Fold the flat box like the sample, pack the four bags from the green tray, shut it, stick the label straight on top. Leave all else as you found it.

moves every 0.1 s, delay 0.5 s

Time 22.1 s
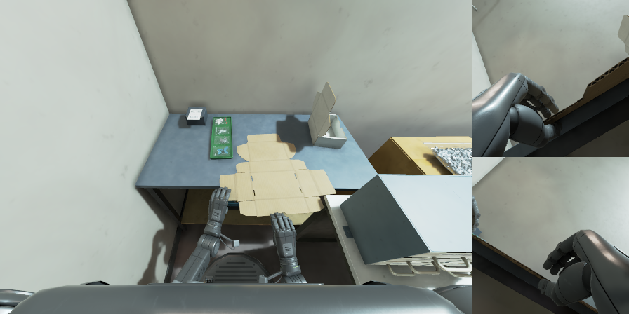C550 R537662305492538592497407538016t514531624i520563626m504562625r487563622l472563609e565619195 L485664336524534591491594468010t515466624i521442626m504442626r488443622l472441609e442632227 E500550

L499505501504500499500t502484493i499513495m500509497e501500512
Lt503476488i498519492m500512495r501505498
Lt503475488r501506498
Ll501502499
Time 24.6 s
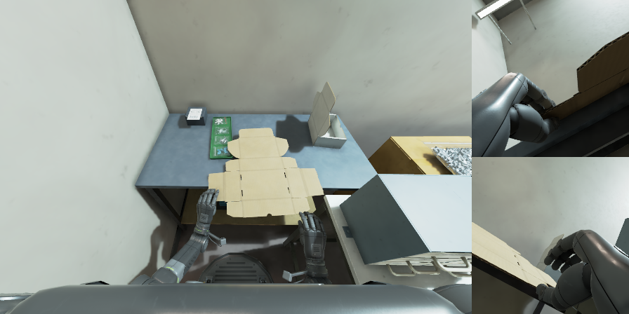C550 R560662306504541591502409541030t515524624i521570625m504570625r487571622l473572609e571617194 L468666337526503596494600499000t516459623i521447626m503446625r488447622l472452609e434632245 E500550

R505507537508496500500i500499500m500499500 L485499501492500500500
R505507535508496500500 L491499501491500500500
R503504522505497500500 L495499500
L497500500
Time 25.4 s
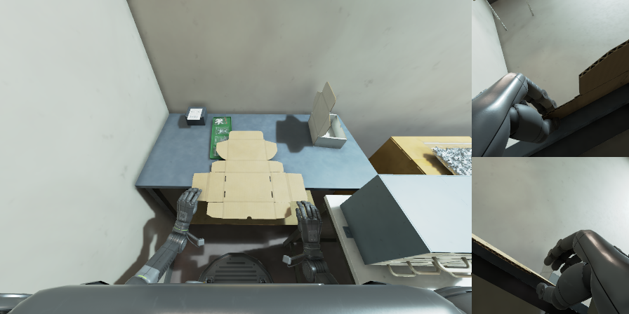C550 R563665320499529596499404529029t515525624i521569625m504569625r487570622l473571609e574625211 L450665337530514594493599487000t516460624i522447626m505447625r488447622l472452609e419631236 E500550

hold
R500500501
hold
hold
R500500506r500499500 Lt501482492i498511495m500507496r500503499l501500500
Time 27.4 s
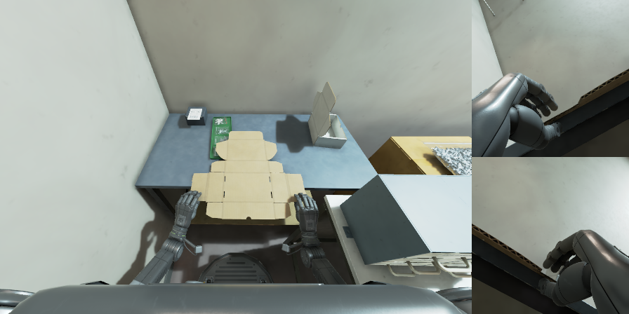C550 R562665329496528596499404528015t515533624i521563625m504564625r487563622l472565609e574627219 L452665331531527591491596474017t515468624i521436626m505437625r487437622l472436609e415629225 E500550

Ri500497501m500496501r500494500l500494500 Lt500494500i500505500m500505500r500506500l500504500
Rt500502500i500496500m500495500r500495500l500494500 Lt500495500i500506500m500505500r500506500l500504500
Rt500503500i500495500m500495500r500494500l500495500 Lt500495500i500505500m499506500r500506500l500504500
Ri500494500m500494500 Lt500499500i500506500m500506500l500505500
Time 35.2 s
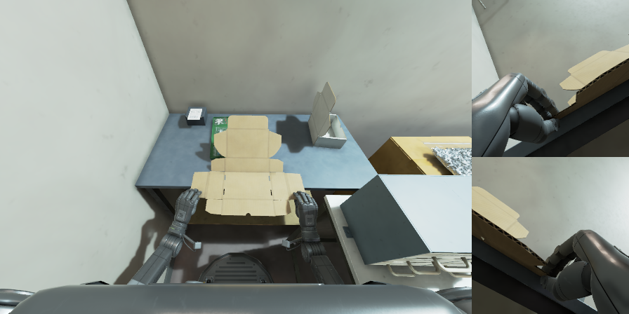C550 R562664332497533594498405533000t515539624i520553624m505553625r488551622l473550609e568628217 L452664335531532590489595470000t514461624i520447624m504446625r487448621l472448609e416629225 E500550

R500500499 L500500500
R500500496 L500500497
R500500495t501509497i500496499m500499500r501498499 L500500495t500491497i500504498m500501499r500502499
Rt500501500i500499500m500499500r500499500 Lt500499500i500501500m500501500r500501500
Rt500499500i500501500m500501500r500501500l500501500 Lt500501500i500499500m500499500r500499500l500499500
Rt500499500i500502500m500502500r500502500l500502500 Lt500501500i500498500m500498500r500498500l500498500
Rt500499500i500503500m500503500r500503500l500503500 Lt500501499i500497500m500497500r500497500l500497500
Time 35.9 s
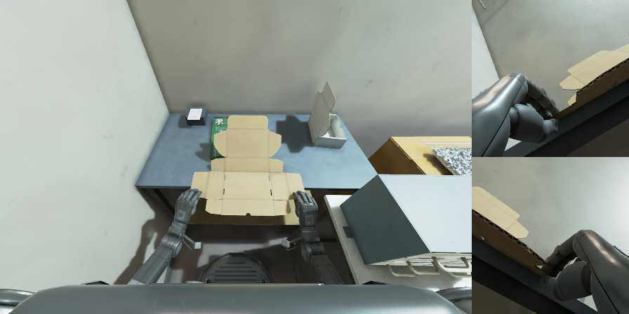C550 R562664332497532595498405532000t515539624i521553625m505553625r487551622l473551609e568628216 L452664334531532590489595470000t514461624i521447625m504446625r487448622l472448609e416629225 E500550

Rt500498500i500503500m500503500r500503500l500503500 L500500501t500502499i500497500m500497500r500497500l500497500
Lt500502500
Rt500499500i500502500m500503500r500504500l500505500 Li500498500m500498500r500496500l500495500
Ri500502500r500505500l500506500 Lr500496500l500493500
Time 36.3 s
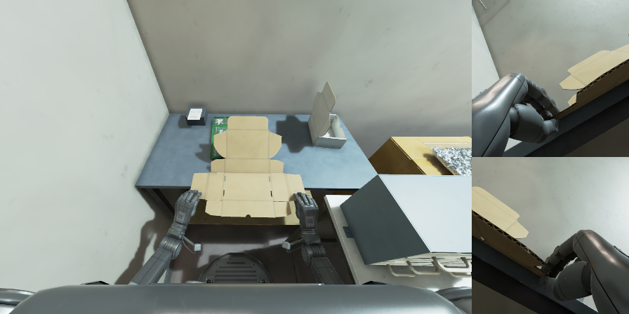C550 R562664331497533594498405533002t515536624i521553625m505554625r487552622l473551609e569628216 L452664333531532590489595470002t515463624i521446625m504445625r487447622l472448609e416628224 E500550

Ri500502500l500507500 Lt501501500
R500499500t500497500i500504500m500504500r501505500l500507500 Lt501503500i500496500m500496500r500496500l500494500
R500499499 L500500499
R501499492498500500500t500495500i500505501m499504500r500504500l500505500 L500499492498500500500t500505500i500495500m500495500r500495500l500495500
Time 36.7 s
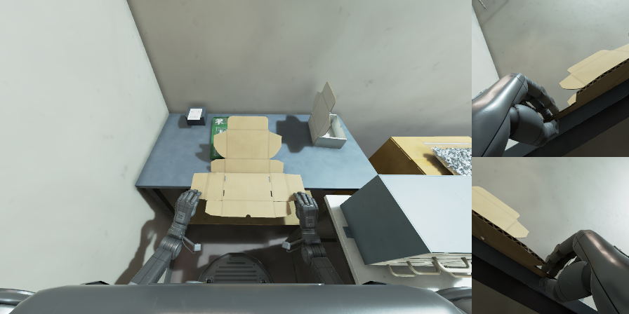C550 R562664331497533594499406533007t515535624i521557625m505557625r487555622l473555609e568628216 L452664333531532590489595470007t514465624i521443625m504442625r487444622l472445609e415628224 E500550

R501498478496500500500t501493500i500507501m499506500r500507500l500507500 L500498478496500501500t500507500i500493500m500494500r500493500l500494500
R501494472492500500500t501496500i500505500m500504500r500504500l500504500 L501494472493500503500i500495500r500495500
R499488479488500499500t500494500i500506500m500506500r500506500l500506500 L502488479489501504500t500507500i500494500m500494500r500494500l500494500
R499483491484500499500t500497500i500503500m500503500r500503500l499502500 L502482491485501505500t500504500
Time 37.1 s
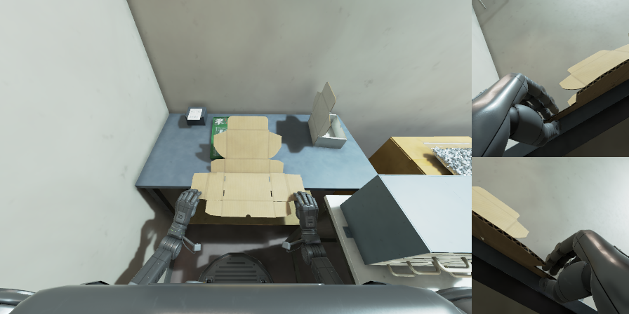C550 R562664331497533594499406533012t515533624i521560625m505561625r487561622l473563609e568628215 L452664333531532590489595470012t515467624i521440625m504439625r487439622l472437609e415628223 E500550

R498480500482500499500t500495500i500505500m500505500r500505500l499505500 L501480500483501506500t500505500i500495500m500495500r500496500l500496500
R498479504481500499500l500503500 L502479504482501506500t500504500i500495500m500496500r500496500l500496500
R498480506481500499500t500495500i500504500m500504500r500504500l500504500 L502480506482501506500
R499483509481499499500 L502483510482500506500
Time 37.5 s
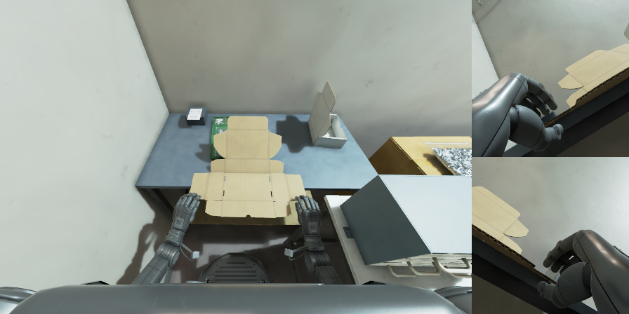C550 R562663322497541591499409541024t515527624i521567625m504567625r488567622l473569609e570623203 L452663324530540587486592462026t515473624i521433625m504433625r487432622l473430609e412624212 E500550

R499488516481498499500t500498500m500502500 L501488516482500507500
R500491522481498499500t500499500i500501500r500501500l500501500 L501491522482500507500t500501500m500499500r500499500l500499500
R500493524481497498500i500501500e503515531 L501493525482500506500
R500494524481497498500e507515538 L501494525482499506500
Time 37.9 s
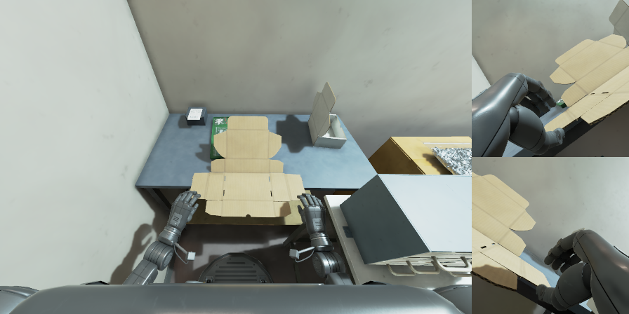C550 R562655321498563578497422563034t515522624i521572625m504572625r488572622l473574609e570619196 L453656323527562574479578442037t515479624i521427625m504427625r487427622l473425609e407620206 E500550

R499494524481497498500e512513544 L501494524482499506500
R500494524481497498500t500499500m500501500l500501500e515510550 L501494524482499507500t500501500
R500495524481497498500e515506554 L501494524482500507500
R500495525480497498500e515503558 L501494525482500506500
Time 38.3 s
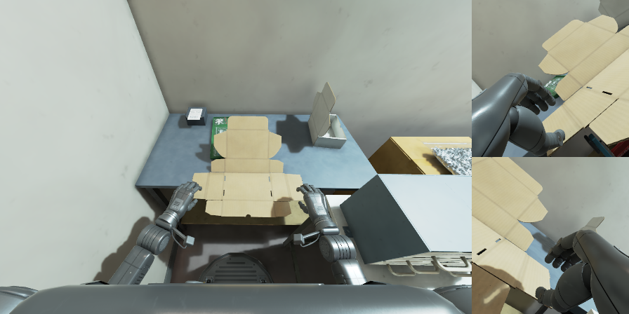C550 R561651327497581558494442581039t515520624i521574625m504574625r487575622l472576609e571623205 L453651330520581555472559424039t515480624i521426625m504426625r487425622l473423609e406623216 E500550

R500495525480497499500e513499559 L500495525482500506500
R500495520484497499500 L500495520485499505500
R500496510 L500497511492499503500
hold
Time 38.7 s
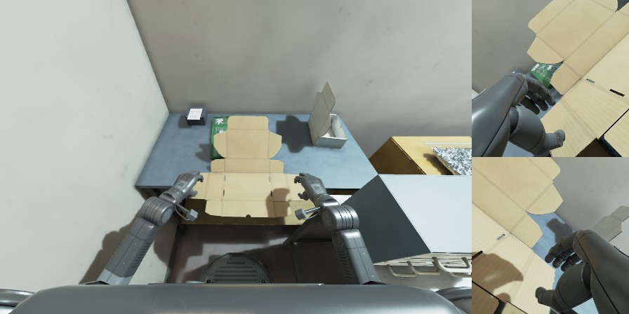C550 R561649336497594534489466593040t515519624i521574625m504575625r487575622l473577609e576627225 L453649339511594533469535412040t515481624i521426625m504426625r487425622l473423609e408627235 E500550

hold
hold
hold
hold
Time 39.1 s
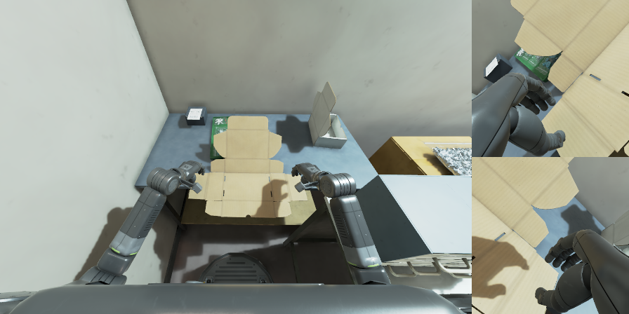C550 R561647343498599510484490598041t515519624i521574625m504575625r487575622l473577609e580627242 L453647346504599511467512406041t515481624i521426625m504426625r487425622l473423609e410626252 E500550

hold
L500499500
hold
R499499499
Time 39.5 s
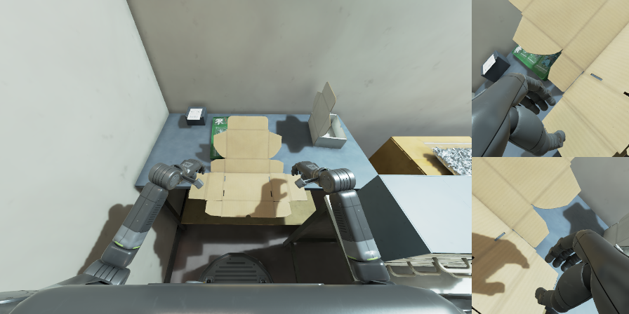C550 R561647344498599510484490598041t515519624i521574625m504575625r487575622l473577609e580627243 L453647347504599511468511406041t515481624i521426625m504426625r487425622l473423609e410626253 E500550

hold
hold
R500500504498502500500 L521502498498507501500t500501500i500498500m500499500r500499500l500499500
R499501507496504499500 L542505496496514502500t500502500m500498500r500498500l500498500
R499501509496504499500 L552506496496517503500
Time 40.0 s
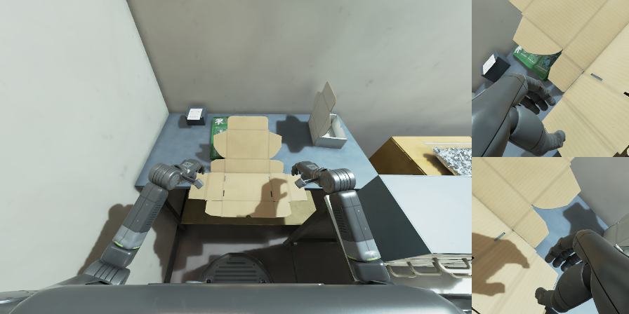C550 R561647343498599510484490598041t515519624i521574625m504575625r487575622l473577609e580627243 L453647346504599511468511406041t515481624i521426625m504426625r487425622l473423609e410626253 E500550

R500501509496504499500 L552506496496516502500t500502500i500498500m500498500r500498500l500498500
R500500509496505500500 L552506496496516502500
R499500510496504500500 L552506496497517502500t500502500m500498500r500498500l500498500
R499504516497502499500 L547506499498516501500e515493527
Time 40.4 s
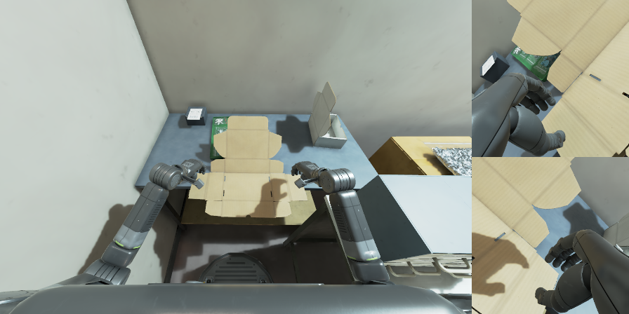C550 R561647344498600508486491599041t515519624i521574625m504575625r487575622l473577609e579627246 L459648346503600509461509408042t515481624i521425625m504425625r487424622l473423609e413626256 E500550

R500508524498500499500 L539507503498515501500t500502500i500498500m500498500r500498500l500498500e509489529
R499513535499497500500 L531509510499515500500e504485532
R498516543500494500500 L524511514499514499500t501502500i500498500m500498500r500498500l500498500e505485529
R497518543500492500500 L519512515500512499500e508488523
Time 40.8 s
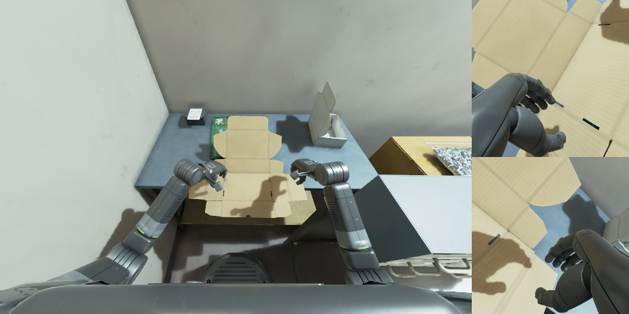C550 R561648348499600502492498600041t515519624i521574625m504575625r487575622l473577609e576627251 L480651344501600502441502420046t515483624i521423625m504423625r487422622l473420609e422626266 E500550

R493516537501491500500 L516512512500510499500
R486511521501489500500 L510513507500506500500
R480505504501489500500 L503513502501503500500
R483498487501492500500 L500508499
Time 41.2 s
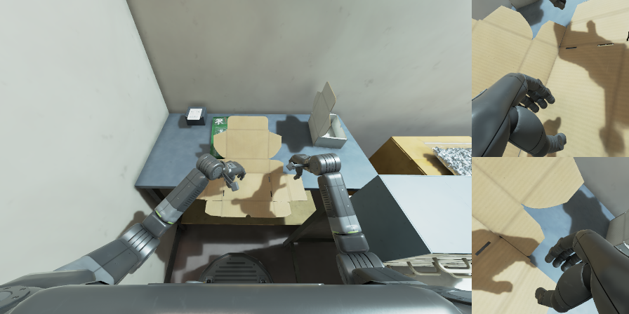C550 R561652359500600499490501600041t515519624i521574625m504575625r487575622l473577609e575624264 L496655346499600500424499435050t514485624i521421625m504421625r487420622l473418609e425620278 E500550

R489493477 L498505498i500498501
R495491471 Lm501498501
R496492469 Lt500501501i500498501
R492495467 Li500497501
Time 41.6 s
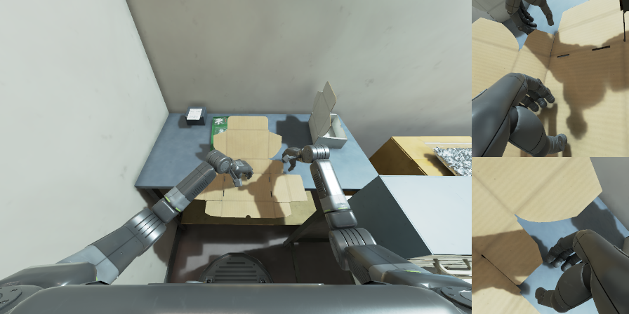C550 R557659371500600499476501597041t515519624i521574625m504575625r487575622l473577609e573621272 L502661350499600499417499445051t515486624i521421625m504420625r487419622l473417609e428618282 E500550

R488496468
R483498471499498500500 Li500496501l498499500
R479499475 Ll497498500
R474498482500496499500 Li501496500l496498500
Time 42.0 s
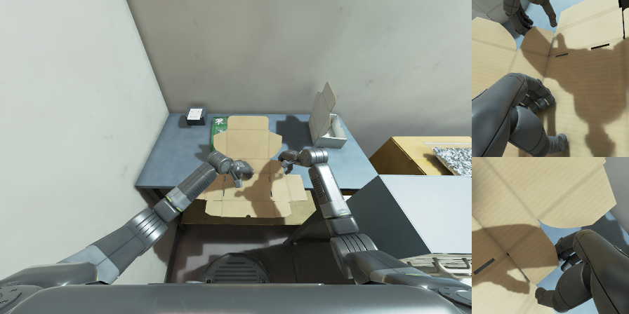C550 R553656363500600500472500596042t515519624i521575625m504575625r487575622l473577609e575624264 L503661351500600501416500445051t515486624i521422625m504420625r487419622l473417609e429618283 E500550

R471498489500494499500 Ll496497500
R468498498500492500500 Lm500501500l496497500
R470498505500492500500 Lt501502500m499501500l497498500
R480499506
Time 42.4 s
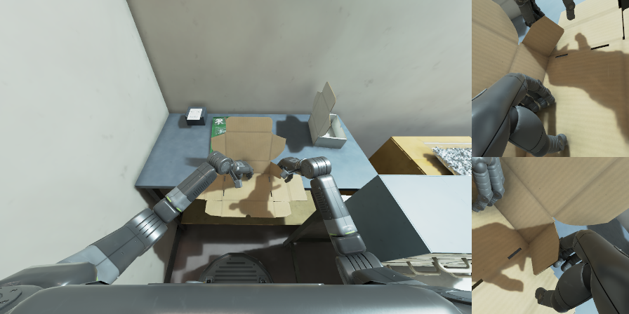C550 R548655351500600500471500596041t515519624i521575625m504575625r487575622l473577609e574627255 L503661351500600501416501445051t515486625i520421626m504419625r487419622l475419609e429618283 E500550

R492499503500498500500i501500500 Ll501501500
hold
Ll502501500
Ri500501500
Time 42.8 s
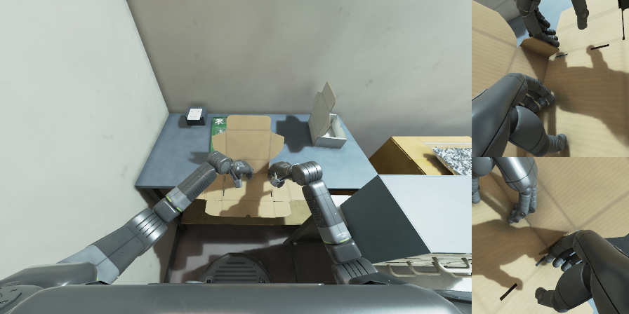C550 R536654347500600500463500593041t515519624i521574625m504575625r487575622l473577609e571628256 L503661351500600501416500445052t515486625i521420626m505419625r487419622l471416609e429618283 E500550

hold
R500499498 L495504497499498500500t500501500i500499500r500501500l500502500
R502497488500502500500 L485494490499492500500t500495500i500502500m500501500
R504494478500503500500i500501500r500501500e501504480 L473483483499485501500t501491499i499506499m500503499r500503500l500503500
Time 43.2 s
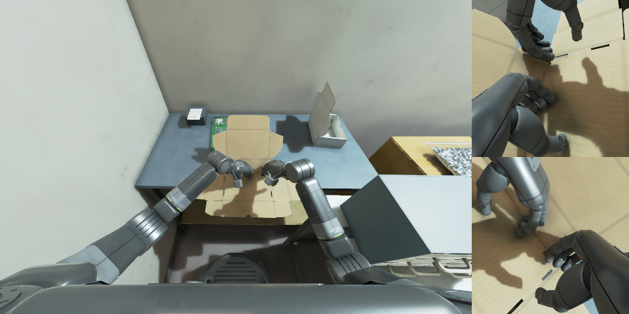C550 R533654348500600500460500592041t515519624i522574625m504575625r487575622l473577609e570628257 L503661351500600501416500445052t515487624i521420626m504420625r487419622l472417609e429618283 E500550

R503492474 L466475482500482500500t501485498i499509499m500504499
R499492477500500500500t500499500i500502500m500501500r500501500l500501500 L462476486500482500500i500507499m500505499l500502500
R494496489500495500500i500501500r500501500 L457483497500482500500t499506501i500498501m500501501
R488500501499490500500t500498500i500501500m500502500r500502500l500502500 L453490507500482501500t499509502i500497501m500500501r500501500l500501500
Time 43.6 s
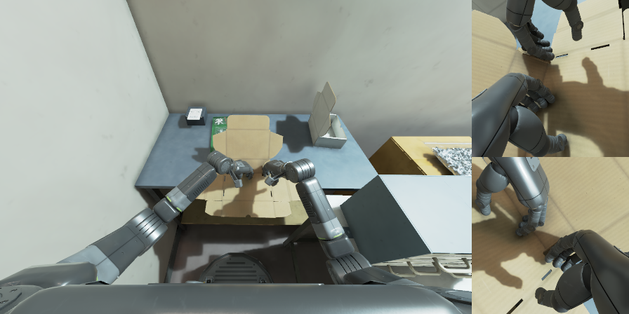C550 R533654347500600500460500592041t515519624i521575625m504575625r487575622l473577609e570628255 L502661350500600500417500444052t515486624i521419626m504419625r487420622l473418609e427619281 E500550

R485501507499487500500m500501500r500501500 L451494512499482501500
R485501507500487500500i500501500m500501500r500501500 L451494512499482500500t500502500m500501500r500502500l500501500
R485501505500487500500r500501500 L451493512500482500500
R485501505500487500500t500498500i500502500m500502500r500502500l500501500 L453494512500483501500l500501500
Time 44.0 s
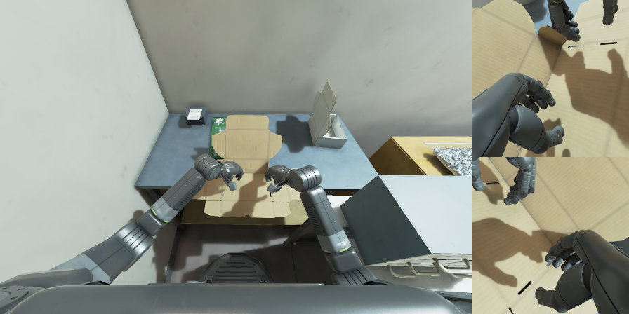C550 R534651338500600501462500592042t515518624i521576625m504576625r487576622l473578609e571629249 L488652344500600500434500425032t516473623i521428625m504424624r487422622l473420609e417622272 E500550

R483502507500487500500 L463499519500487501500
R482505511500487500500t500498500i500502500m500502500r500502500l500502500 L476506527500492500500
R481508514500487500500l500502500 L489512537500498500500
R480510516500487500500t500498500i500502500m500502500r500502500l500502500 L499516543501502500500
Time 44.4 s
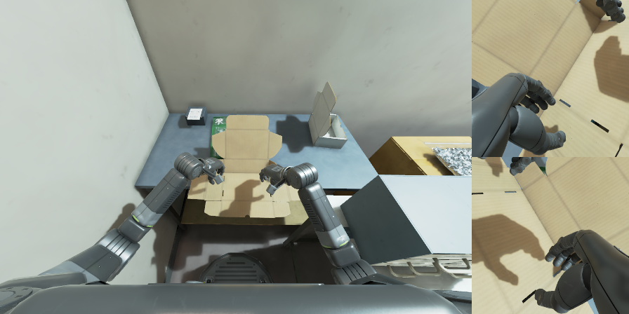C550 R528652340500600500446500584045t515517624i521577625m504577625r487577622l473579609e572628254 L467649348500600499456499410043t515482625i521424626m504424625r487423622l473421609e409621267 E500550

R481511515500488501500m500501500 L506517541501503500500
R484511513501490501500 L511516534501503500500
R491513507501494500500 L518511518
R496513501 L523505501
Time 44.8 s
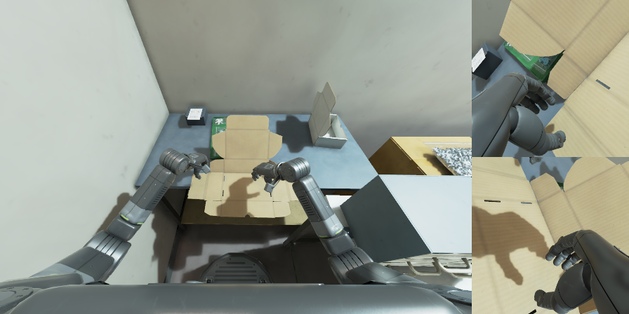C550 R521654344501600500431501572049t515515624i521579625m504579625r487579622l473581609e571626263 L454650358500600499471499404042t515482624i521424626m504424625r487424622l473422609e408619272 E500550

R500508498 L518498485
R501504498 L510493475
Rt501500500m500501500 L504492471
R501504498499500500500t501499500i499501500 L503493469
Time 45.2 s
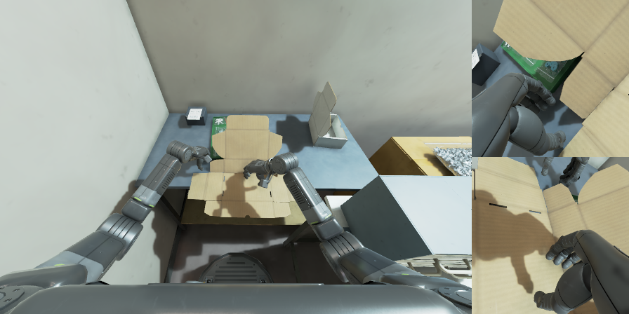C550 R513659350500600500420500560052t514514624i521580625m504580625r487581622l473582609e567624269 L456658373500600499467499406042t515482624i521424626m504424625r487424622l473422609e416616281 E500550

R501504498 L506494468499501500500i500501500
L510496468i501502500
Rt502500501l498502500 L515497470
L520498473499502501500
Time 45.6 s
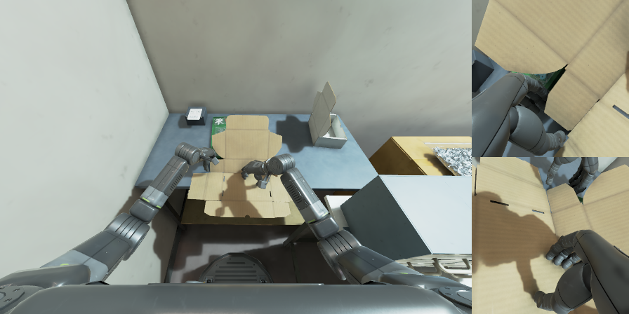C550 R513661351500600501420500559051t514514624i521580625m504580625r487581622l473582609e567624270 L462657368500600500467500406042t515482624i521424626m504424625r487424622l473422609e416619276 E500550

Rt503499501l497503500 L525498481500504500500
Rl496503500 L529498488500506500500
Ri501500500 L532498497500507500500
Rt504499500l497503500 L530498503500508500500
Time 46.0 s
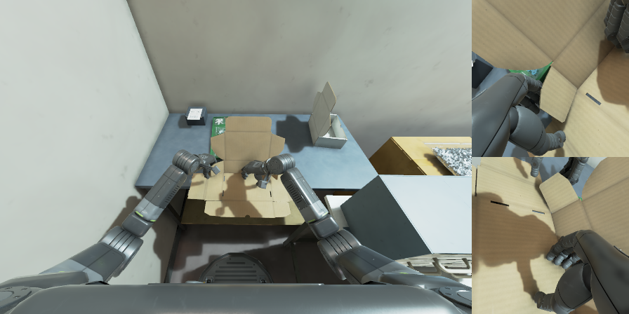C550 R513661350500600501419500559051t514514624i520580625m504580625r487581622l475581609e567624270 L465654355500600500467500406043t515482624i521424626m504424625r487424622l473422609e414622268 E500550

Rl499501500 L519499504500506500500i500500499
Rl501500500
Rt503499500l501498500 L501499500500500500500
Rl501498500
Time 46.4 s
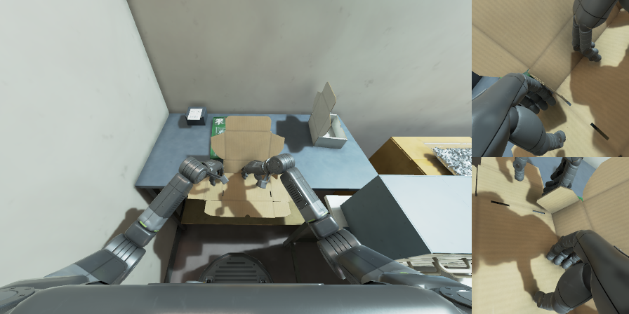C550 R513661351501600500419500559052t514514625i520580625m504580625r487581622l472583609e567624270 L476654348500600500461500408042t515482624i521425626m504424625r487424622l473422609e419624268 E500550

Rl501499500
R504497494500503500500t501503500i500499500r500499500l501499500 L496497490500498500500i500499501
R509485487500508500500t501508500i499496500m500498500 L488493472500496500500i500498501
R515477482502512501500t500512499i499494500m500497500l500498500 L482490466500494500500
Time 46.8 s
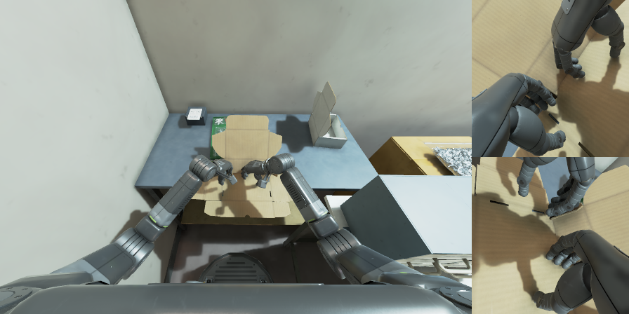C550 R512661351500600500419500559052t515513624i521580625m504580625r487581622l471584609e567624270 L482654349500600500455500411041t515482624i521426625m504424625r487424622l473422609e421624270 E500550

R521479480503514503500t499499500i500500501m500499500r500499500e510508469 L481490475500493500500
R526486480504516504500i500501500m500499500r500499500e511509463 L481491487500492500500
R529490482505517504500r500499500e511507461 L482492494500493500500
R530491483506517504500t500498500m500499500r500498500l500499500e510506459 L482493496500493500500i500501500
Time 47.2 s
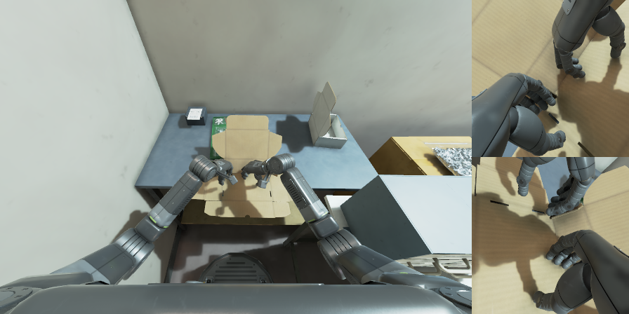C550 R514660349501600500421500561051t516514624i521580625m504581625r487580622l473583609e568625267 L481653346500600499457499410042t515482624i521425625m504424625r487424622l473422609e419625266 E500550

R530491483506517504500e506504458 L482492497500493501500
R528493483506516504500t500503500i500499500l500498500e503502458 L482494495502494500500m500501500l500501500
R526495484508515504500t500507499i500497500m500499500r500499500e501500456 L483496493506497498500
R525497486511513503500t500502500i500499500r500498500l500498500 L484499491510500496500t500499500r500501500
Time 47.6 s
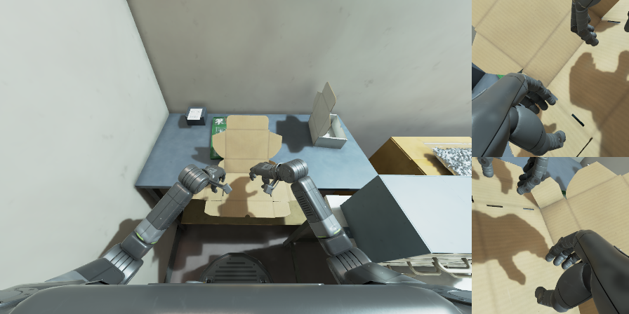C550 R522652342496600505436494576046t515517624i521578626m504578625r487579622l473581609e573628253 L473649337500600500466500406042t515482624i521424626m504424625r487424622l473422609e414626260 E500550

R523499487512512503500t500506500i500497500m500497500 L485501489514503495500
R522500487513511503500t500499500i501500500m500500501r500498500l500498500 L485502488516505494500t500498500i500502500r500502500l500501500
R522501487514511502500t500504500i500497500m500499500 L485503488517505494500t501494499i500504499m500502499
R522501488514511502500t500498500i500499500m500498500r500498500 L484503489518505494500t500499500i500501500m500501500l500502500
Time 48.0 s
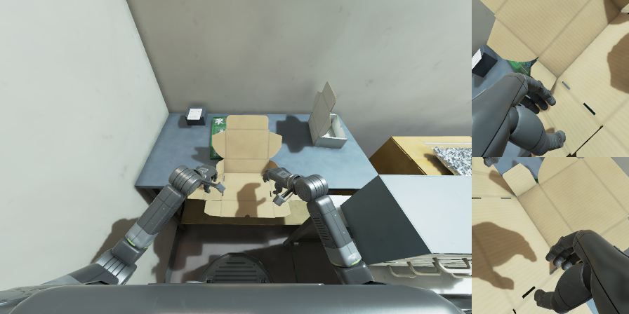C550 R535649335493598516456483588045t515517624i521577625m504578625r487578622l473580609e575629235 L466647336501600502475502403042t515482624i521425626m504425625r487424622l473422609e409626254 E500550

R522501489513511502500r500499500 L485503489517505494500m500501500
R522501489513511503500t499500500m500499500r500498500l500498500 L486504489517505494500t500500501i500500501r500501500
R522502489513511503500t500506500i500497500m500499500 L486504490517505494500t500500501m500501500
R522502489513510503500t500501500i500499500r500498500 L486504490517505494500t500498500i500502500
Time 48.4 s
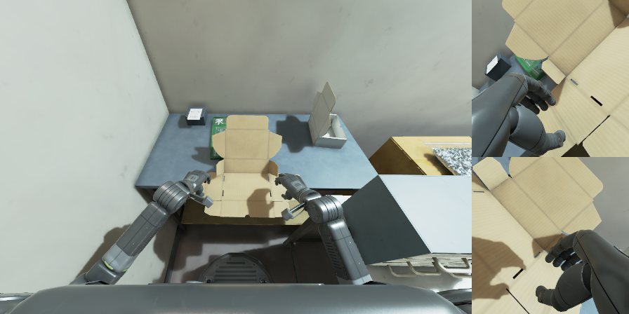C550 R544649330492594534473465590039t515521624i521575625m504576626r487576622l473578609e573627216 L460647332509597522471524407040t515480624i521426626m504425625r487426622l473423609e399623238 E500550

R521503489514510502500t501505499i500496499m500497499 L487505490517504494500t500500499i500500499m500501500
R518506488514508502500t500498500i500499500m500498500l500499500 L489508488517501494500i500500499m500501500r500501500l499501500
R512511486515505501500i500500501 L492512487516496495500
R508515486516502500500t500499500i500501500m500501500 L495515486516493495500t500498500i500501500l500501500
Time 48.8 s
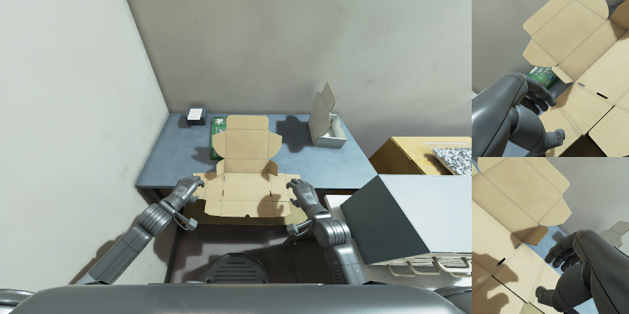C550 R554649326496585553489447584038t515521624i521573625m504574625r487574622l473576609e567623202 L454648328519588544468548418037t515479625i521427626m504427625r487427622l473425609e392617221 E500550

R506517485516501500500t500499500m500499500 L496516485515491495500t500493500i500503500m500501500
R506518485516500500500r500499500l500499500 L496517485515491495500t500501500i500499500m501500500r500501500l500501500
R505518485516500500500 L496518485515490495500t500497500i500502500m500502500
R503514489512500500500 L497514489512492496500t500503500i500499500m500501500
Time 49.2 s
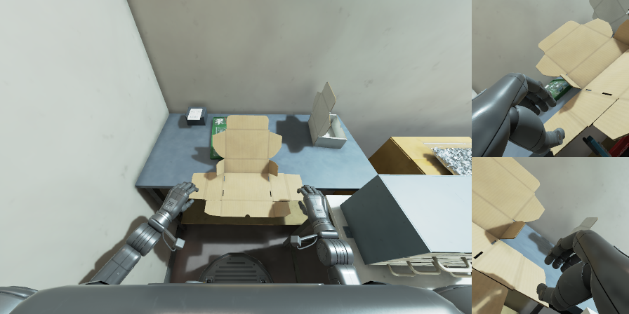C550 R562650321501572569501431572032t515524624i521571625m504572625r488572622l473575609e564619194 L449650324527572563471569434035t515478624i521428625m504428625r487427622l472425609e400616207 E500550

R501506496506500500500 L498506495506496498500
L499501500
hold
R500499501
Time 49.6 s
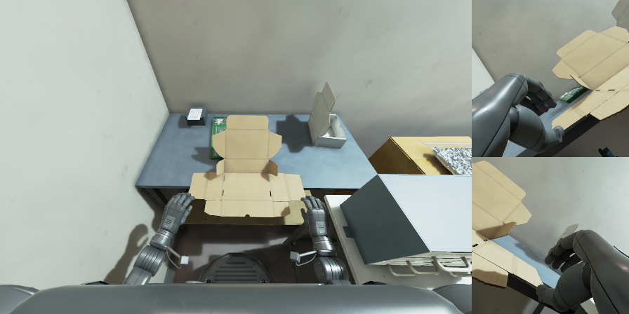C550 R564657315502554584501416554033t515523624i521571625m504571625r488572622l473574609e566618194 L446657318523555581484584448032t515476624i521429625m504429625r487428622l473426609e420621198 E500550

hold
hold
L500499501
R500499501 L500499501
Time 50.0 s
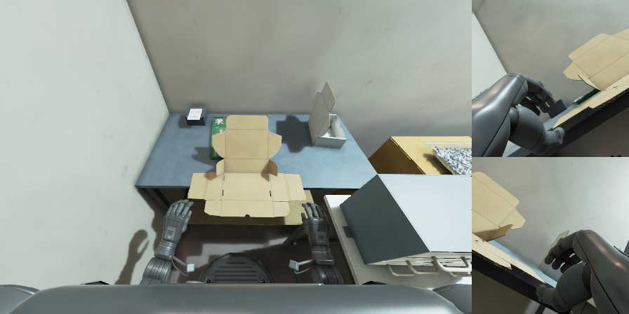C550 R565659313502547588501412547033t515523624i521571625m504571625r488571622l473574609e567619195 L446659316520547586489588454033t515477624i521429625m504430625r487429622l472426609e425621198 E500550

hold
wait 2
R501507512506500499500i500502500r500498500l499498500 L500506513506498498500r500502500l500502500
R502513524512500499500t500504500i500499500m500499500r500497500l499497500 L500513525511497497500t500496500i500502500m500501500r500503500l500503500
R502513530511500500500t500501500i500500501m500498500l500498500 L502513530510497497500t500499500i500501500m500502500
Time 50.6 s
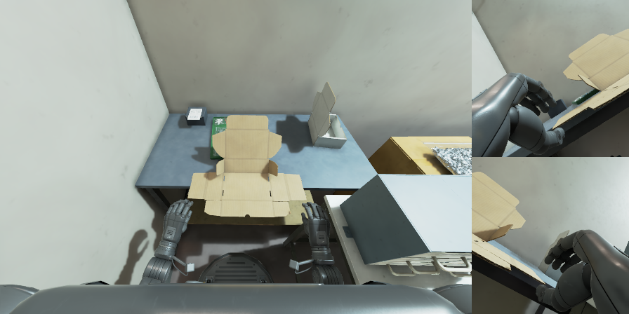C550 R565659313502547588501412547033t515523624i521571625m504571625r488571622l473574609e567618194 L446659316520547586489588454033t515477624i521429625m504430625r487429622l472426609e425621198 E500550

R501508529506499500500t500503500i500497500m500496500r500498500l500497500 L502508528506498499500m500500501r500502500l500503500
R501503525i500496500 L502504525t500494499i500503500m500502500
R501501522t500501500i500499500m500501500r500499500 L502501522501500500500t500497500m500502500
R500500514t500506499i500497500m500499500 L502500514t500496500i500502500
R499500506500501500500t500499500i500501500m500500501 Lt500502501
